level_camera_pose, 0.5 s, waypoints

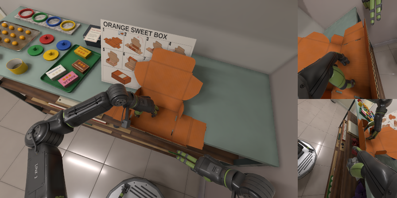R 246 636 -2, 7 100 -5, -78 8 62, 58, tips 24 75 101, 27 143 97, 4 154 102, -10 38 59, -21 38 54. L 24 633 243, 0 100 1, -99 0 -14, 56, tips 15 -11 125, 24 -82 125, 6 -83 125, -10 -40 66, -22 -39 60. Base. Camera 1510, 6 89 46, 100 -6 0
R562659249507600495422508562058t500500500i500500500m500500500r500500500l500500500 L506658311500600501401500486056t500500500i500500500m500500500r500500500l500500500 B500500500

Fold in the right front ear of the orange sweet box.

R564660264507600495420508559059t500501500i500500501 L506661311498600499401498486059t500500499i500500499m500495502
